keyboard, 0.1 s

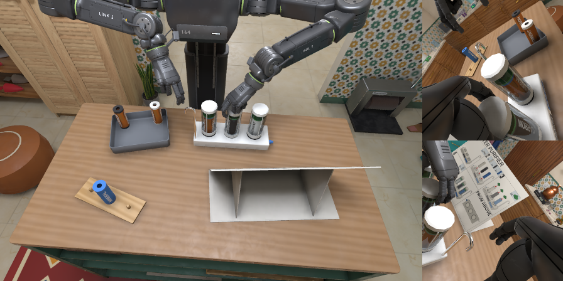R -109 527 574, 0 100 0, 52 0 -86, 70, tips 13 -2 105, 20 80 106, 6 80 106, -8 34 55, -18 33 50. L 92 612 586, 2 100 2, 89 -2 46, 62, tips 13 -2 105, 20 -76 105, 6 -77 106, -9 -34 53, -18 -33 48. Base. Camera 775, 1 80 59, 100 -2 0

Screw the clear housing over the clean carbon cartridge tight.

L> s1 q11 x1
